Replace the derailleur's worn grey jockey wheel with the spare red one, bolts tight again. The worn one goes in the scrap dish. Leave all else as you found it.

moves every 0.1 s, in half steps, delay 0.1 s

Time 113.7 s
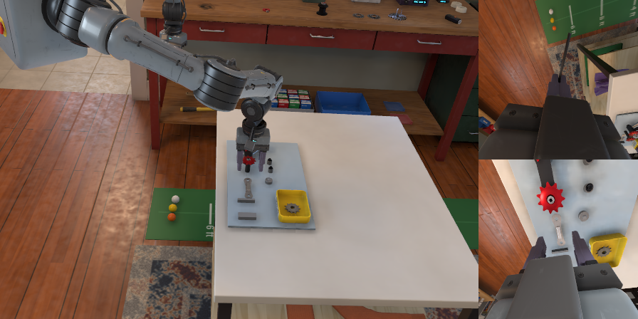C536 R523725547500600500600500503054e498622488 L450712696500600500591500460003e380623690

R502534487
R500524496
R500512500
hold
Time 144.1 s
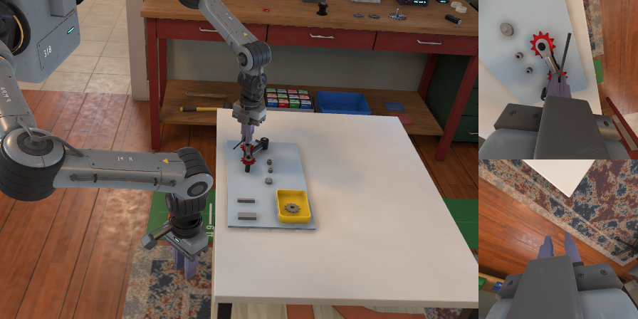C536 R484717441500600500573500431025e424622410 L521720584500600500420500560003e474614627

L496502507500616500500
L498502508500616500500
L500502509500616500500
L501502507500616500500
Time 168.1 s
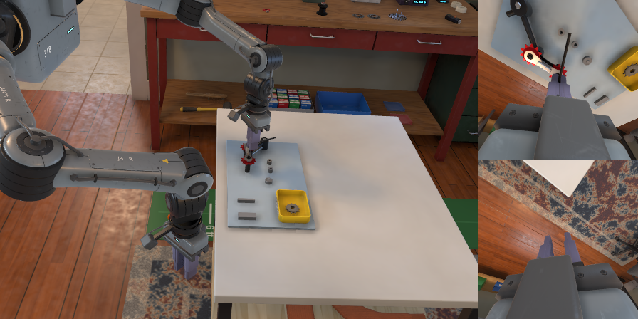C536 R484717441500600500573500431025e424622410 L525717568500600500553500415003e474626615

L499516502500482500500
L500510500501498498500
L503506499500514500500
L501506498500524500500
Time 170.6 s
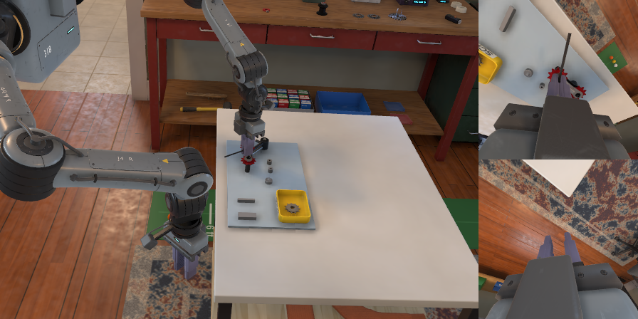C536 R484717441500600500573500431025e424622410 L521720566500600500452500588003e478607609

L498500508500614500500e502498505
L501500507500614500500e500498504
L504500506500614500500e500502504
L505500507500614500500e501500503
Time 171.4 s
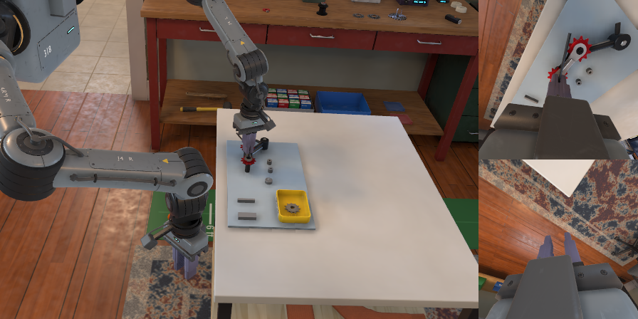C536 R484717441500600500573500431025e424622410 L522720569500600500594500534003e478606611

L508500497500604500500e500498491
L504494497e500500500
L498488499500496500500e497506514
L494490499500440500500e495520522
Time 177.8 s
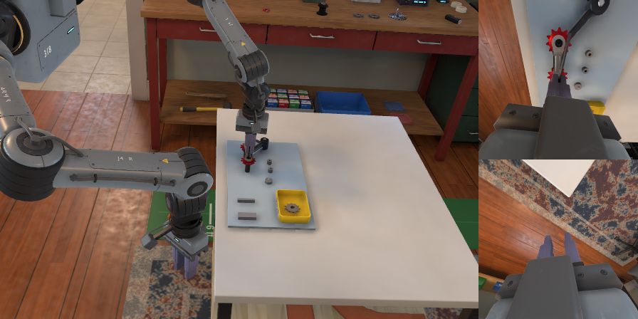C536 R484717441500600500573500431025e424622410 L523721570500600501598500479003e479606609

L496488498500460500500e498516517
L490496502500414500500e497526523
L490500502500390500500e493526523
L491502500500382500500
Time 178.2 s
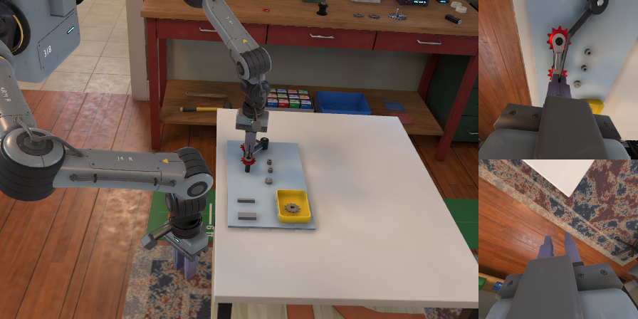C536 R484717441500600500573500431025e424622410 L523719569500600500600500500003e478609613

L493500496500384500500e494520512
L492500494500388500500e495518509
L496500491500388500500e495522504
L496502491500384500500
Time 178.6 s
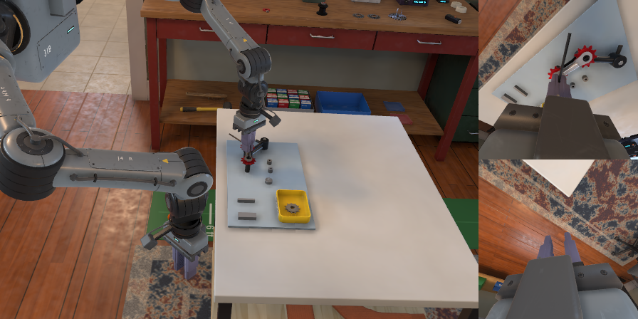C536 R484717441500600500573500431025e424622410 L521719568500600500556500583003e477615616

L498500490500382500500
L500500491500382500500
L502500492500382500500
L505500491500384500500
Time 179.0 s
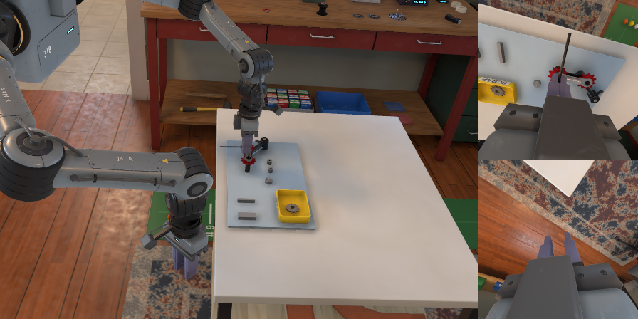C536 R484717441500600500573500431025e424622410 L520719567500600500482500598003e476620616

L506500492500384500500
L506500492500382500500
L507500495500382500500e496516491
L510500498500382500500e501500489
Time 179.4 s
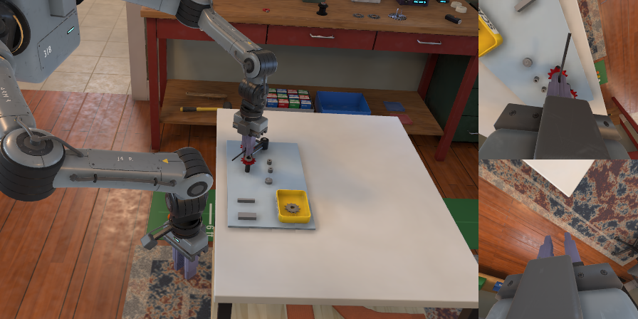C536 R484717441500600500573500431025e424622410 L522719565500600500407500538003e474627614

L511500501500384500500e502500492
L510500503500384500500e501500494
L507500504500382500500e499504497
L508500506500382500500e501498498
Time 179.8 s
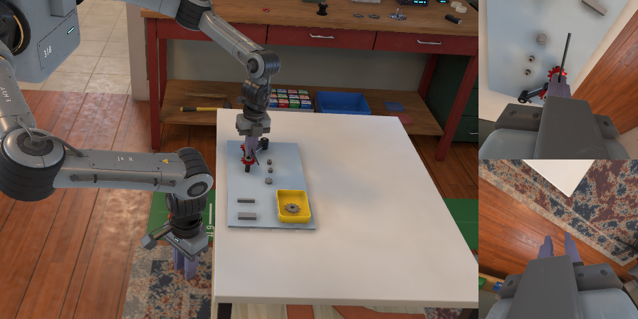C536 R484717441500600500573500431025e424622410 L524719565500600500407500462003e474627613

L505500507500382500500e499500502
L505498507500384500500e498500504
L502502510500382500500e498500508
L499500511500382500500e496504512
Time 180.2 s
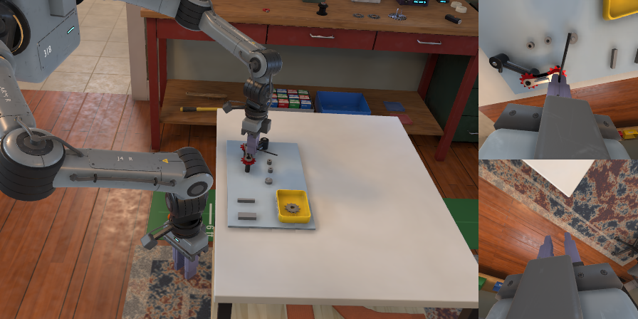C536 R484717441500600500573500431025e424622410 L525719567500600500482500402003e474627613

L500500509500410500500e495508509
L500502504500456500500
L500502500
L501504498500502500500
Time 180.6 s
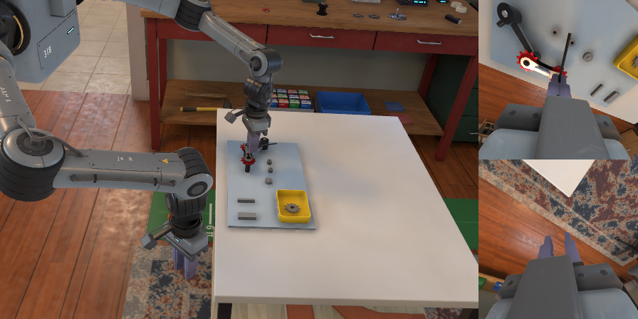C536 R484717441500600500573500431025e424622410 L525719568500600500534500406003e474628614

L501506498500512500500
L501506498500522500500
L501506498500522500500
hold
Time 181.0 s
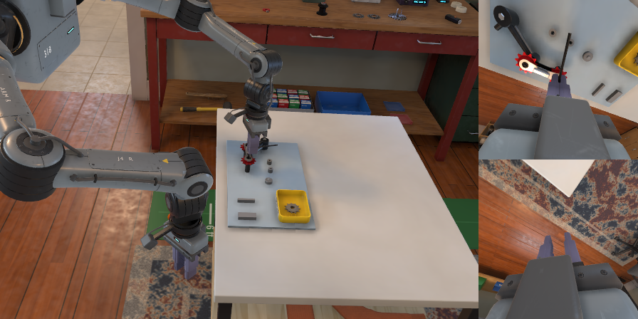C536 R484717441500600500573500431025e424622410 L525720568500600500526500403003e474628613

hold
hold
L500500496498550499500
L500500491498598499500
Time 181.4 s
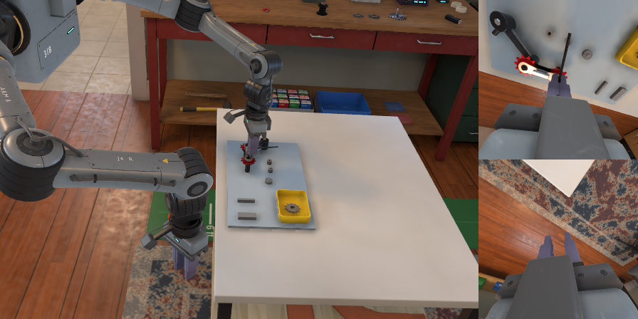C536 R484717441500600500573500431025e424622410 L525721568500600500517500401003e474627613

L498500490500614500500
L497500489500616500500e507476490
L494500490500618500500e508472493
L493500492500618500500e507472495
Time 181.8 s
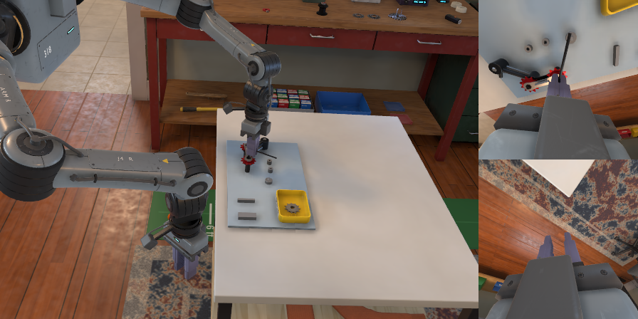C536 R484717441500600500573500431025e424622410 L525721566500600500436500423003e476622611

L492500494500616500500e506474496
L491500495500616500500
L490500497500616500500
L491500500500616500500
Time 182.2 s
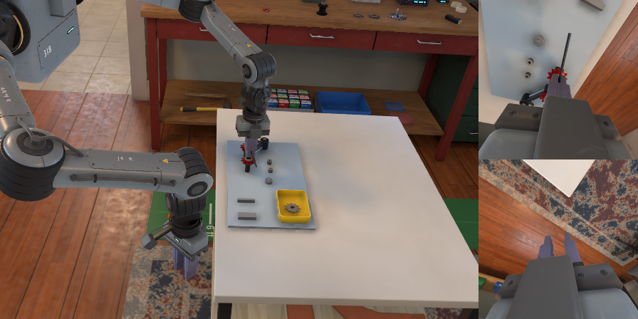C536 R484717441500600500573500431025e424622410 L523721565500600500400500490003e477618611

L490500502500618500500
L491500504500618500500e506466496
L493500505500616500500e505462494
L495500506500616500500e505464491
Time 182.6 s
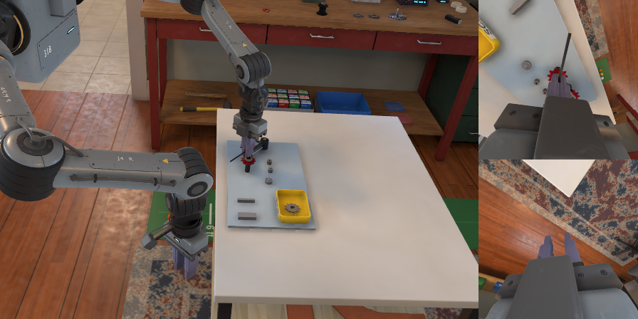C536 R484717441500600500573500431025e424622410 L521721566500600500438500578003e478610610

L496500507500616500500e504472493
L498500508500616500500e504484497
L501500507500618500500e498492504
L503500508500616500500e502494501
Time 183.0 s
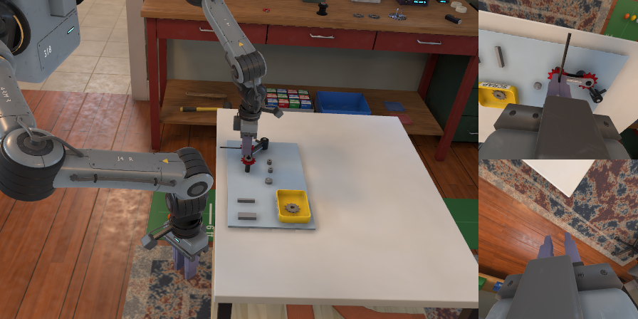C536 R484717441500600500573500431025e424622410 L520721568500600500521500598003e479606610

L505500507500614500500e500494500
L506500505500612500500e502502501
L507500504500612500500e501500498
L508500502500612500500e500498496
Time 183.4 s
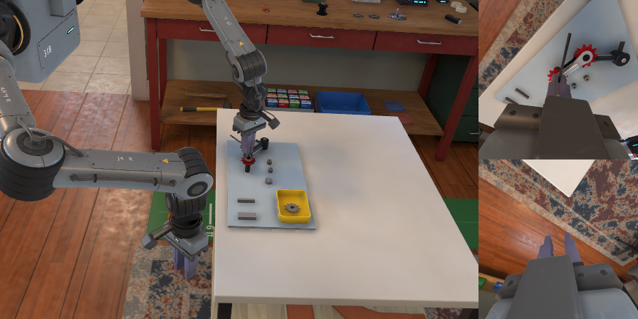C536 R484717441500600500573500431025e424622410 L522721569500600500588500548003e479605610

L509500500500612500500e500502496
L510500498500610500500e502502492
L505496498500570500500e501502498
L501490498500512500500e499508511
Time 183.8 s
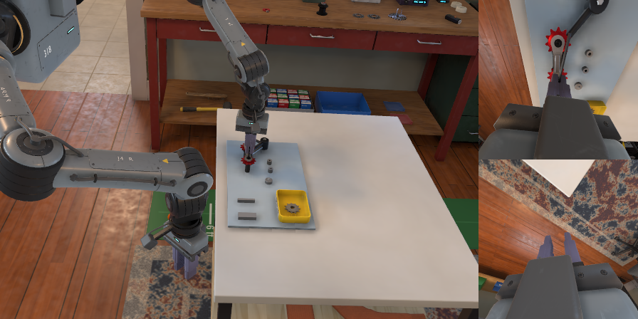C536 R484717441500600500573500431025e424622410 L524721569500600500596500470003e479606609

L496488500498454499500e498516526
L491494500498410499500
L488500501500388500500
L489502499502382501500
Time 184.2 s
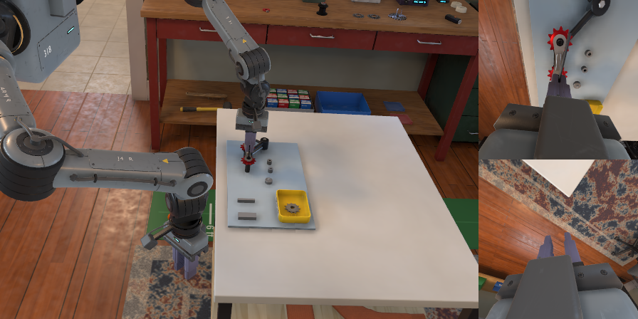C536 R484717441500600500573500431025e424622410 L522719569500600500599500513003e478610614

L493500496500384500500
L494500495500388500500e497518505
L495500493500386500500
L497500489500384500500
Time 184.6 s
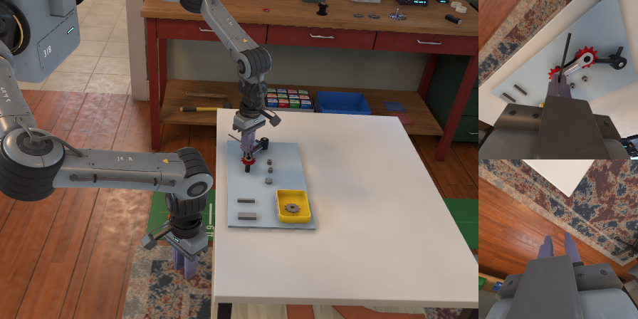C536 R484717441500600500573500431025e424622410 L521719568500600500554500584003e477615616

L498500490500384500500
L500500491500384500500
L503500490500382500500
L505500491500382500500
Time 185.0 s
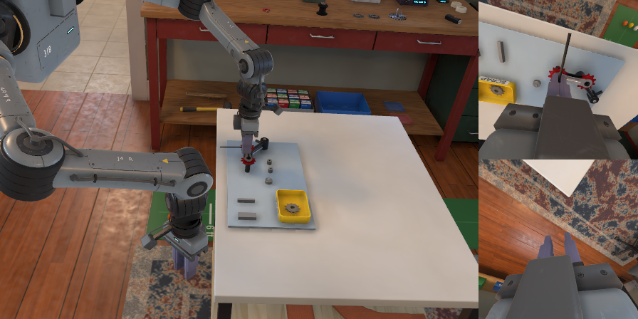C536 R484717441500600500573500431025e424622410 L520719566500600500469500595003e475622616

L506500492500384500500
L507500495500384500500
L509500496500382500500
L510500498500382500500e501504489
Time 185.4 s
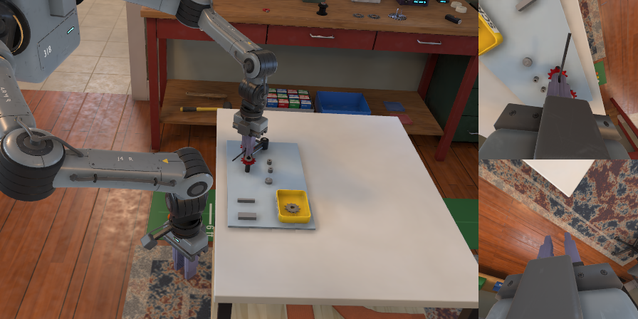C536 R484717441500600500573500431025e424622410 L522719565500600500407500536003e474627614

L509502500500382500500e502498492
L511500501500384500500e501498494
L509500505500384500500e500502496
L508498506500382500500e500498500
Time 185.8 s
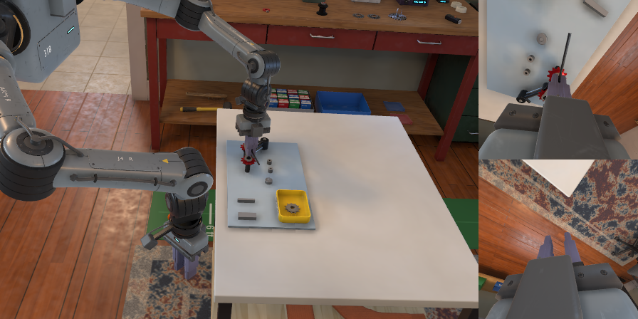C536 R484717441500600500573500431025e424622410 L524719565500600500408500460003e474627612

L505500507500382500500e499502502
L504500509500382500500e500500504
L502500510500382500500e498502508
L501500512500384500500e497502510
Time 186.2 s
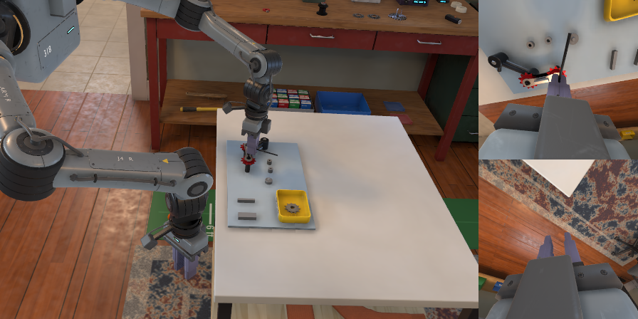C536 R484717441500600500573500431025e424622410 L525719567500600500484500401003e474627613

L498502508500414500500e499502506
L500502504500460500500e498502504
L500502500500492500500
L500504500500504500500
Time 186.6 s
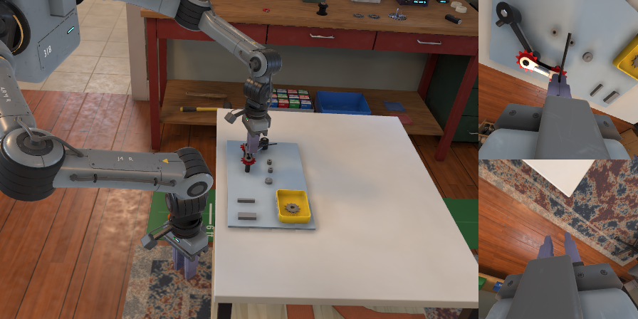C536 R484717441500600500573500431025e424622410 L525719568500600500534500406003e474628614

L501506498500512500500
L501508498500520500500
L501506498500520500500
hold
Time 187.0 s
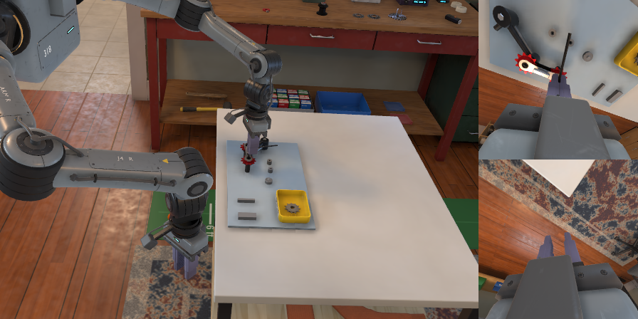C536 R484717441500600500573500431025e424622410 L525721568500600500526500403003e474628613

hold
L499500497500508500500
L500500496500550500500
L500500491500594500500
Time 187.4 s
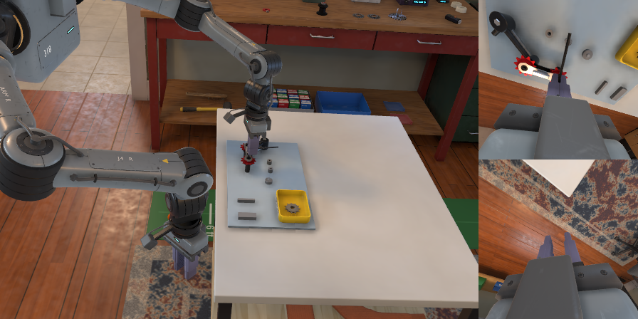C536 R484717441500600500573500431025e424622410 L525721567500600500514500401003e474627613

L498500490500612500500
L496500491500616500500
L493500492500618500500e508472497
L493500492500616500500e509468496
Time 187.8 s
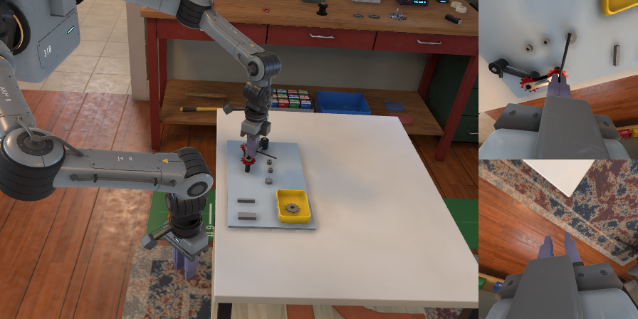C536 R484717441500600500573500431025e424622410 L525721566500600500436500424003e476622611

L491500495499616502500
L491500495500616500500
L489500499500616500500
L491500500500618500500
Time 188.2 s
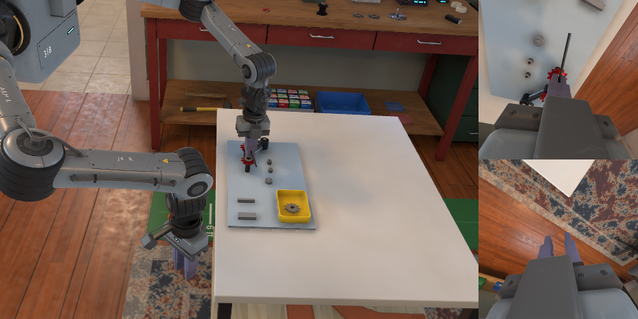C536 R484717441500600500573500431025e424622410 L523721565500600500400500490003e477618611

L490500502500618500500e507468495
L491500504500616500500e505462496
L493500505500616500500
L495500506500616500500
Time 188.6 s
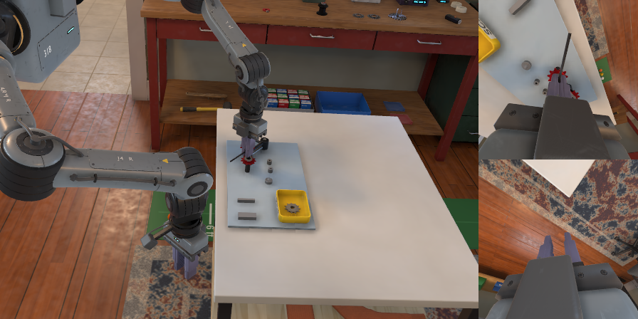C536 R484717441500600500573500431025e424622410 L521721566500600500438500578003e478609610

L496500507500616500500
L498500508500616500500e501482498
L500500509500618500500e502492501
L503500508500618500500e501498503
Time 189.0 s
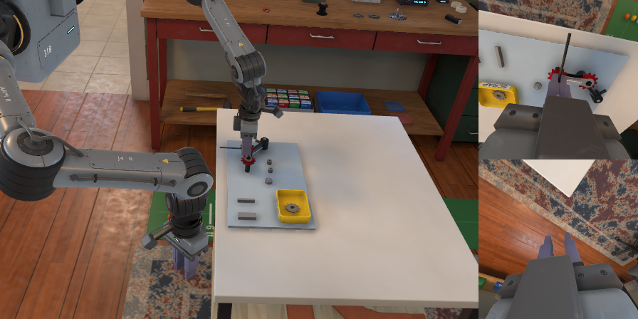C536 R484717441500600500573500431025e424622410 L520721567500600500510500600003e479606610

L505500507500614500500e502500501
L506500505500612500500e501498498
L507500504500612500500e499498497
L508500502500612500500e500500496
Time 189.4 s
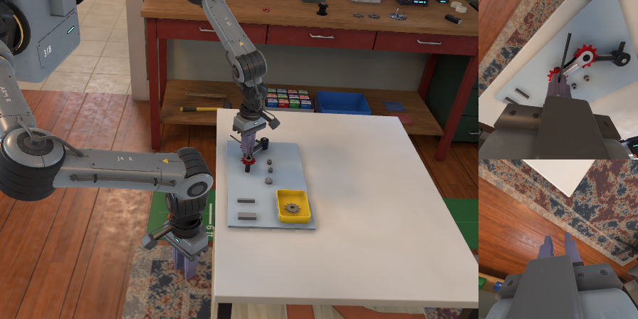C536 R484717441500600500573500431025e424622410 L521721569500600500582500557003e479605610

L509500500500612500500e502508496
L508500497500610500500e499508497
L505496498500570500500e497510505
L501490498498512499500e497512519
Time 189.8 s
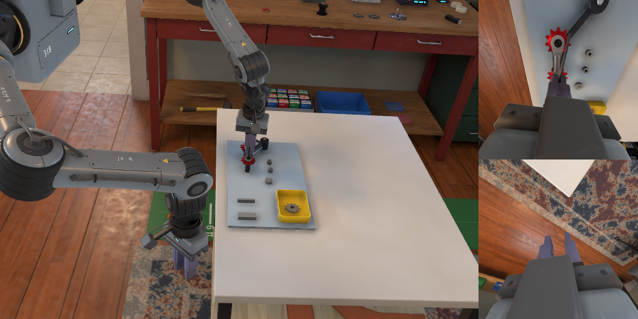C536 R484717441500600500573500431025e424622410 L524721569500600501596500470003e478607609

L496488500498454499500e495516527
L491494500500410500500
L488500501500388500500
L490500497500382500500
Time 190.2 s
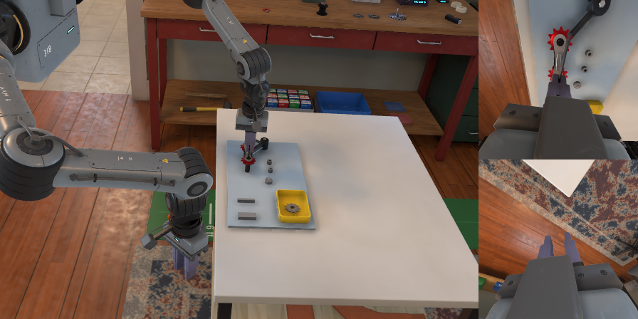C536 R484717441500600500573500431025e424622410 L522719569500600500599500513003e477612614

L493500496500384500500e495518511
L494500495500386500500
L495500493500386500500
L496502491500386500500
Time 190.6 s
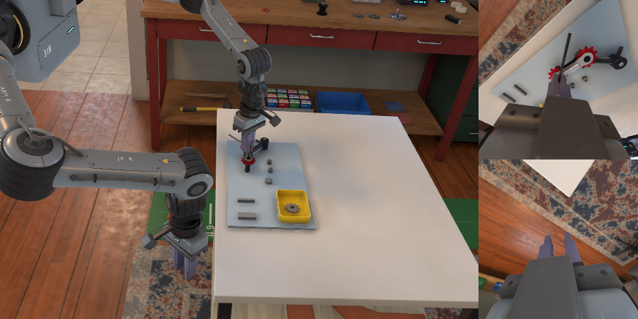C536 R484717441500600500573500431025e424622410 L521719568500600500562500578003e477615616

L498502490500384500500
L500500491500382500500
L503498490500382500500
L505500491500382500500
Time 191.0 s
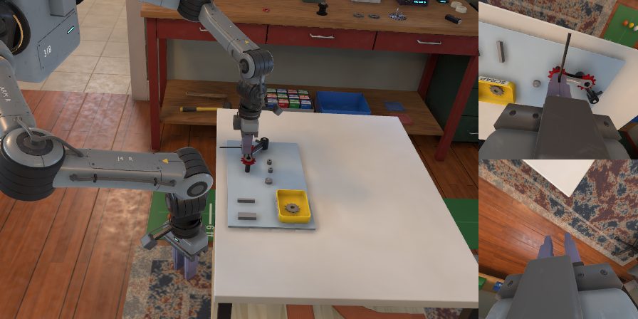C536 R484717441500600500573500431025e424622410 L520719566500600500469500595003e475623616

L506500492500384500500
L507500495500384500500
L509500496500382500500e501504489
L510502498500382500500e504498488
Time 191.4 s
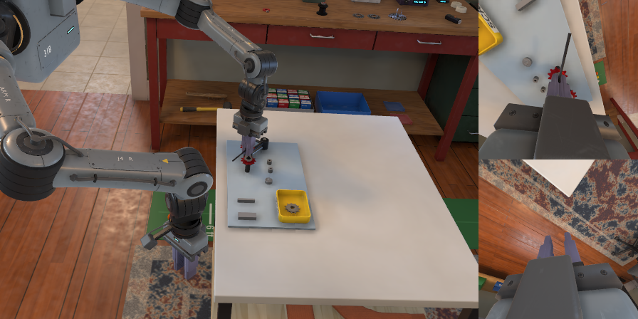C536 R484717441500600500573500431025e424622410 L522719565500600500407500536003e474627614

L511498501500384500500e501498494
L508500502500384500500e498504495
L509500505500382500500e500500496
L508500506500382500500e499504497
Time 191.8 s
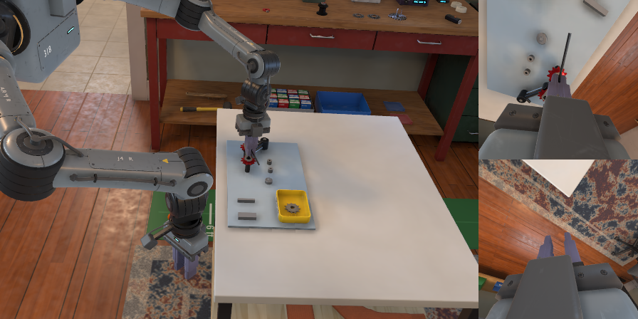C536 R484717441500600500573500431025e424622410 L524719565500600500413500450003e474627612

L507498508500382500500e498500504
L504500509500382500500e500498504
L502500510500384500500e498500508
L500500509500384500500e495508511
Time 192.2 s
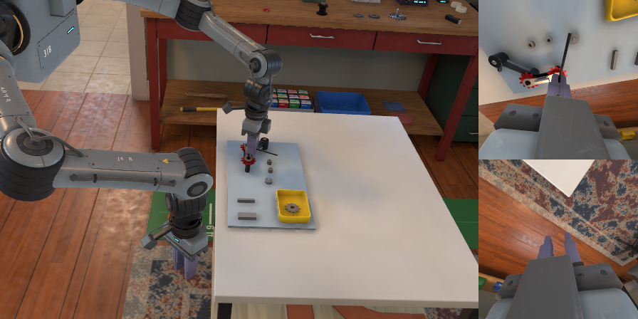C536 R484717441500600500573500431025e424622410 L525719567500600500484500401003e474627613

L499502506500414500500
L498502504500460500500
L499504502
L502504501500502500500
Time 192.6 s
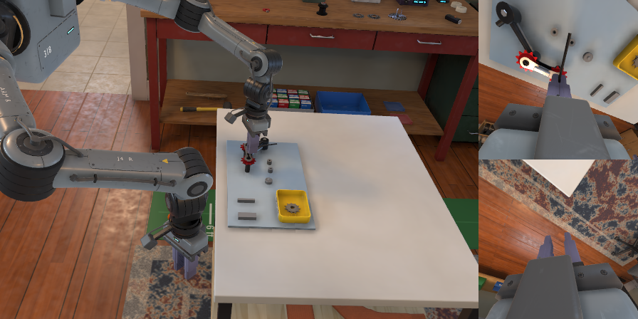C536 R484717441500600500573500431025e424622410 L525720568500600500533500406003e474629614

L501506498500512500500
L502506496500522500500
L502506496498522499500
hold
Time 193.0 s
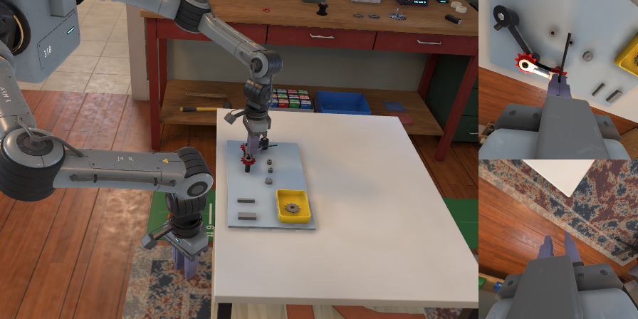C536 R484717441500600500573500431025e424622410 L525720568500600500526500403003e474629613

L500500500500502500500
hold
hold
L499500497500530500500
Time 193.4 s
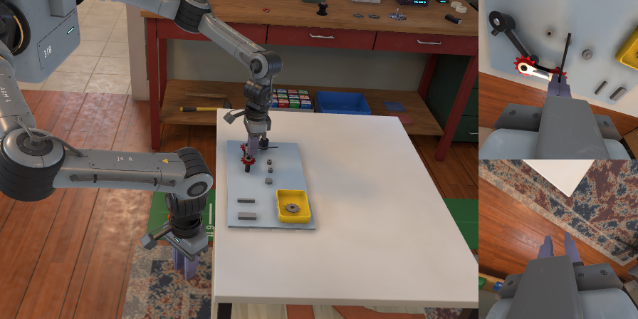C536 R484717441500600500573500431025e424622410 L525721568500600500521500402003e474629613

L499500493500574500500
L498500490500602500500
L498500490500610500500e510474489
L496500491500610500500
